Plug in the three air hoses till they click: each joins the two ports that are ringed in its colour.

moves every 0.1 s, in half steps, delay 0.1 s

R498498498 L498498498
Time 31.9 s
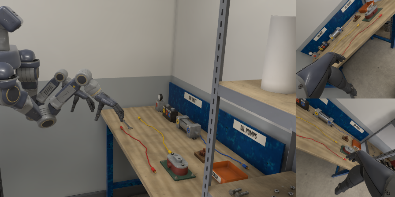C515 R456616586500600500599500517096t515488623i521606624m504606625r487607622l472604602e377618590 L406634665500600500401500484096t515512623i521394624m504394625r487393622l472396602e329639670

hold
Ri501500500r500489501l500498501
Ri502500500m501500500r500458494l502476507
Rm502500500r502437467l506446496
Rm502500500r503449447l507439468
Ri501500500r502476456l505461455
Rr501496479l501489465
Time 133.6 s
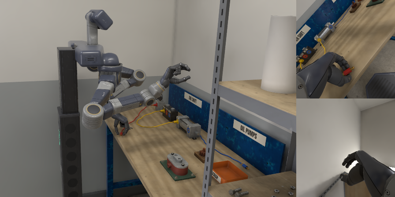C515 R551563609595481474498415552026t515527624i524568625m507568625r490540566l479539560e442605560 L462676682499600500400499499019t515472625i524438625m507439625r490460566l478461559e485597735

Lt500494500i499505500m500505500
Lt500494500i500505500m500505500
Lt500499500i500505500m499500500
Lt501484495i499506498m499506497r500500499
Lt504464484i497515493m499516491r500500497l501500498
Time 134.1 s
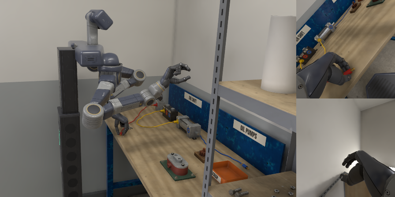C515 R551563609595481474498415552026t515527624i524568625m507568625r490540566l479539560e442605560 L463676682500600500400500498013t515471625i524443626m506442626r490460566l478461559e485597735

Lt508449469i495523487m498523485
L500498502t508449467i495524486m497524484r500500497l501500497
L500478502t508449467i494525486m495525484r500500497
L500450502t508450468l501500498
L500422504500498500500i495527486m498526484r500500497l500500498e509464511
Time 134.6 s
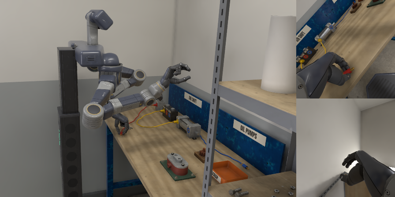C515 R551563609595481474498415552026t515527624i524568625m507568625r490540566l479539560e442605560 L463674682500600500400500498009t515467624i523443625m506443625r490460562l479461556e485597735

L505406511500490500500l500500498e510456519
L516404532500474502500e501460544
L528414554500460502500r500499497l500499498e497448556
L536442571498448502500e492440566
L541468577498438504500e484442571
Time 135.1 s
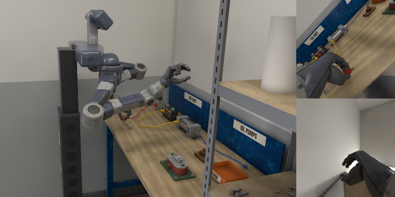C515 R551563609595481474498415552026t515527624i524568625m507568625r490540566l479539560e442605560 L468649691499600499403498476009t515467624i524443625m506443625r490460558l479460553e485582748

L543480580498436504500r500499499l500499498e473456579
L543484580498436504500e467454575
L541490579498436504500e461458572
L543496580498438504500r499499499e456476569
L543502580498438502500
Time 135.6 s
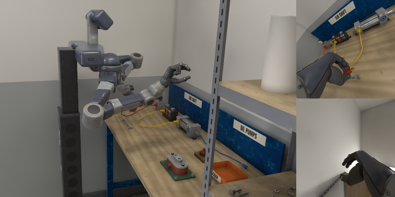C515 R551563609595481474498415552026t515527624i524568625m507568625r490540566l479539560e442605560 L479645710497600495431494428009t515467624i524443625m506443625r490458557l478459551e478572765

L543506582498438502500
L541512581496438502500e452508549
L541516579496438500500e459510539
L541520579496438500500e464514532
L539522575496440502500
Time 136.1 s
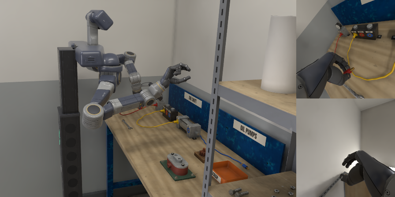C515 R551563609595481474498415552026t515527624i524568625m507568625r490540566l479539560e442605560 L493648734500599489489489401009t515467624i524443625m506443625r490458556l478459551e463574782

L534522566498446502500
L528518556498456500500
L519514541498468500500
L513510528498478500500
L504504515500490498500
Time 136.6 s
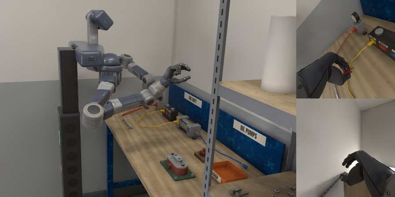C515 R551563609595481474498415552026t515527624i524568625m507568625r490540566l479539560e442605560 L501653749503599487529486405009t515467624i524443625m506443625r490458556l478459551e459578785

L500500504
hold
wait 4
L498500502
hold
hold
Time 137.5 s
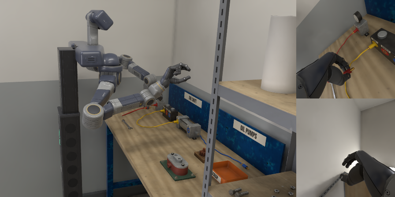C515 R551563609595481474498415552026t515527624i524568625m507568625r490540566l479539560e442605560 L502653751505599487533486407009t515467624i524443625m506443625r490457556l478459551e458579786

hold
Li494528485r500499500
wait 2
L513508508e509498493
L531518514e516502488
L550530520e520514482
L561536525e527520475
L561534527e529514473
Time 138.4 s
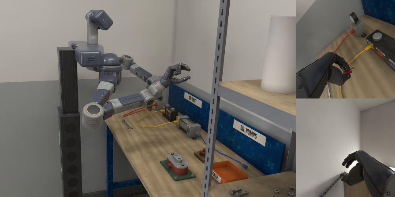C515 R551563609595481474498415552026t515527624i524568625m507568625r490540566l479539560e442605560 L509657754505599487534486407009t515467624i523443625m506443625r490457556l478459551e461580783

L555530525500500500500
L546522520
L537514514
L527510511
L519506508
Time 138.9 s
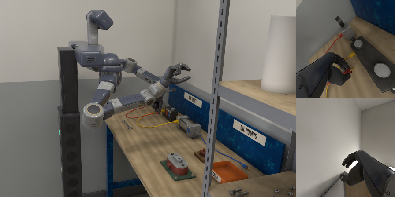C515 R551563609595481474498415552026t515527624i524568625m507568625r490540566l479539560e441605560 L524665760504599487534486407009t515467624i523443625m506443625r490457556l478459551e468585776

L509502505
hold
L498498500
hold
L500498502
L506498503
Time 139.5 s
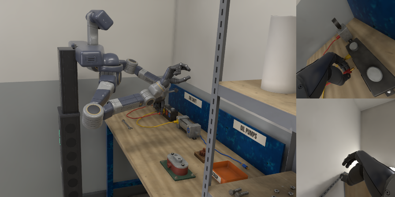C515 R551563609595481474498415552026t515527624i524568625m507568625r490540566l479539560e441605560 L527666761504599487534486407009t515467624i523443625m506443625r490457556l478459551e469585775

L513496506500500498500
L515496506
L513498506
L511500505
L509500505
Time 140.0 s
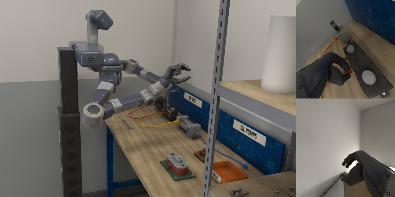C515 R551563609595481474498415552026t515527624i524568625m507568625r490540566l479539560e441605560 L531666762505599487534486407009t515467624i523443625m506443625r490457556l478459551e471585773

L507498505
L508498503
L506498503
hold
hold
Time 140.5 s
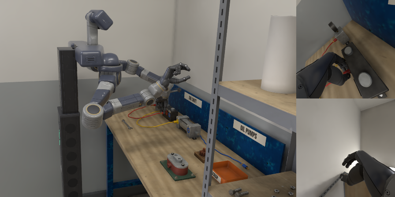C515 R550562609595481474498415552026t515527624i524568625m507568625r490540566l479539560e442605560 L532666763505599487534486407009t514467624i523443625m506443625r490457556l478459551e471586772

L509498505
L513498506
L514498504e509494489
L514498502
L514498502
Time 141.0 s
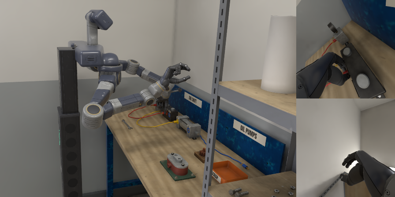C515 R550562609595481474498415552026t515527624i524568625m507568625r490540566l479539560e442605560 L533666763504599487534486407009t514467624i523443625m506443625r490457556l478459551e472585771

Lt510451469i495528484
L510498503
L507498505
L505498505
hold
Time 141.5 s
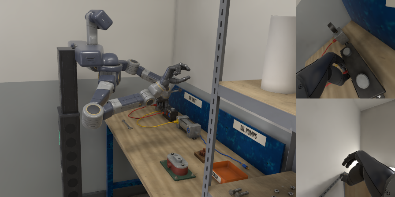C515 R551563609595481474498415552026t515527624i524568625m507568625r490540566l479539560e442605560 L533666763504599487534486407009t514467624i523443625m506443625r490457556l478459551e473585771

L508498503
hold
L506498503t507461480i496522489m499520488
L500498500t502485496i499508497m500507497
L496498500t500501500i499499500m500499500
L496498500t499502500i499498500m500498500
Lt499502499i499497500m500497500
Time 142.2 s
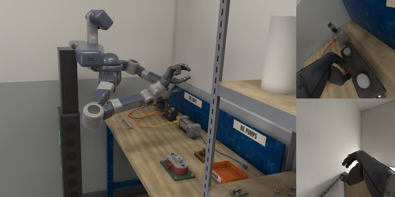C515 R551563609595481474498415552026t515527624i524568625m507568625r490540566l479539560e442605560 L533666763505599487534486407013t514470625i523441626m506441625r490457556l478459551e472585772

Lt500503500i500496500m500496500
L494498499t500505500i500492500m500493500r500502503l500500503
L492500497t501503500i501494500r501503504l500501503
L488500497t501501500i501497500m500497500r500502506l501502506
L486502496t501499500l501501504
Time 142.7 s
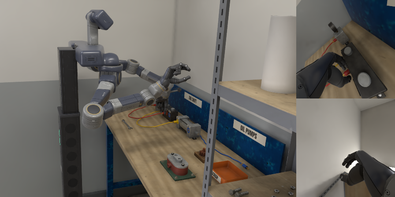C515 R551563609595481474498415552026t515527624i524568625m507568625r490540566l479539560e441605560 L532666763505599487534486407025t515474624i523434626m506434625r490460559l478459554e472585772

L486500496r500500503l500500503
L490500497t500499500r500500502l500500502
Lr500500502
Lr500500502
Lr500500502l501500501
Lt500496500i500505500m500504500
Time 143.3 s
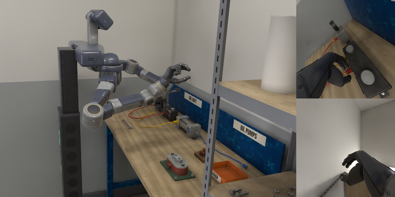C515 R551563609595481474498415552026t515527624i524568625m507568625r490540566l479539560e441605560 L531666762505599487534486407023t515473624i524434626m506434625r490460565l478460558e471585773

Lt500495500m500505500
L496500500i500506500m500505500
Lt500496500i500506500m500505500
Lt500501500i500506500m500505500
Li500501500m500505500
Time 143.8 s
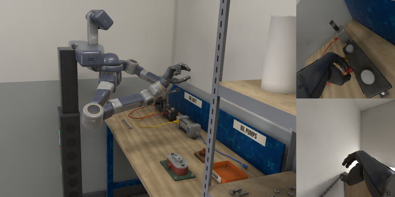C515 R551563609595481474498415552026t515527624i524568625m507568625r490540566l479539560e441605560 L530666762505599487534486407013t515469625i524441626m506442626r490460566l479460559e471585773

Lm500505500
Lm500505500
Lt500490498i499508498m500504498
Lt503469488i497518493m499513492r500500498l500500498
L500498498t506454474i495525488m498521485r500500497
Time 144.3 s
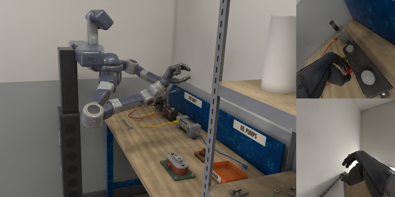C515 R551563609595481474498415552026t515527624i524568625m507568625r490540566l479539560e441605560 L530666762505599487534486407010t515469624i524442626m506446626r490460566l479460559e470585773

L508498499t508450468i493529485m498525483l500500497
L518498500498502498500r500500497
L526496501499502494500r500500497l501499498
L534496502499502492500t508451468i493530484m498526483l501499498
L540496503501502492500t509451468i493531484m498527483r500500497l500499498
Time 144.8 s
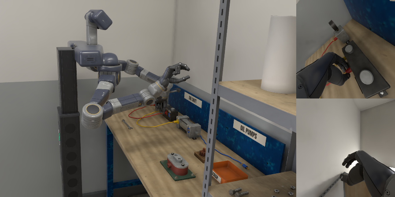C515 R550562609595481474497415552026t515527624i524568625m507568625r490540566l479539560e442605560 L531666762505599486534485407007t514466623i524442626m506445625r490460561l479460555e471586772

L540496503501502492500
L538496500i493532484m498528482r500499497l500500498
hold
Lt511451468i493533483l500499498
L532498502501504494500
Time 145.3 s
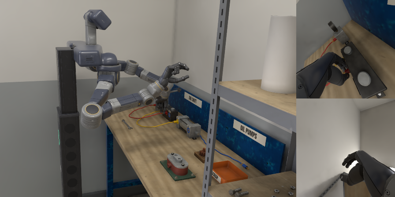C515 R549562610595481474497415552026t515527624i524568625m507568625r490540566l479539560e442605560 L533666762506599487534485407007t511465623i524441627m506444627r490459557l479459552e472587771

L522498501500502496500m498530481r500499499e502492498
L510498501500502498500e500490504
L504500500500502500500e500492504
L498500500500500500500i492534483r499499499
hold
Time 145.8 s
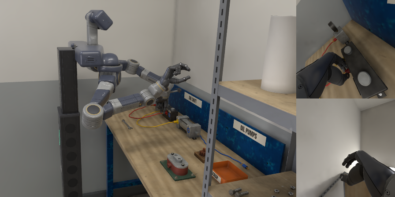C515 R551563609595481474498415552026t515527624i524568625m507568625r490540566l479539560e442605560 L532666762504599487534486407007t513465623i524442627m506445627r490458556l478458551e472585772

hold
L500500498
Lt510449467m497530480
L498500500500500500500
hold
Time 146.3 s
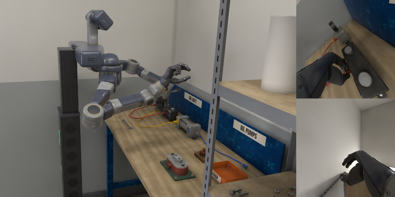C515 R551563609595481474498415552026t515527624i524568625m507568625r490540566l479539560e442605560 L532666762505599487535486407007t513466624i525443627m507445627r490458556l478458551e472585772

hold
hold
L498498500500500500500
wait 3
Lt509449468i491530484m497529480r500499500
Lt508453473i492528486m497525483r500500501
L498500500500504498500t505474489i497510495m499510492r500501504l500500502
Lt502500499i499494499m500493497r500502508l501503505
